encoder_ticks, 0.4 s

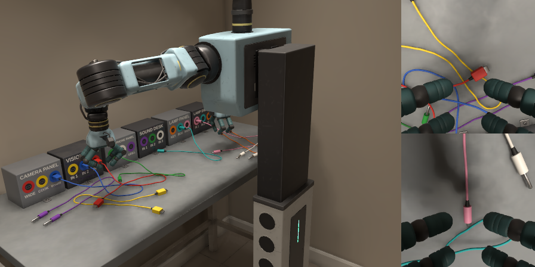R joints 27 65 -58 133 54 -85 -91, 311 -221 85, 0 0 -100, -89 46 0, 25, tips 19 -20 109, 19 20 109, -19 20 109, -19 -20 109. L joints 49 95 -71 129 79 -71 -69, 327 368 141, 0 0 -100, 26 97 0, 25, tips 19 21 109, 19 -20 109, -19 -20 109, -19 20 109. Torso joints 833. Base. Camera -643 1021 641, 62 -71 -33, -77 -64 -4
2352,2792,1387,3558,2666,1076,1014,25,19,-20,109,19,20,109,-19,20,109,-19,-20,109,2609,3131,1237,3510,2942,1242,1260,25,19,21,109,19,-20,109,-19,-20,109,-19,20,109,833,0,0,2048

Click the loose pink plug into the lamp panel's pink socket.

2302,2736,1328,3439,2569,1169,974,25,19,-21,109,19,20,109,-19,20,109,-19,-20,109,2609,3131,1237,3510,2942,1242,1260,25,19,21,109,19,-21,109,-19,-21,109,-19,21,109,833,0,0,2048
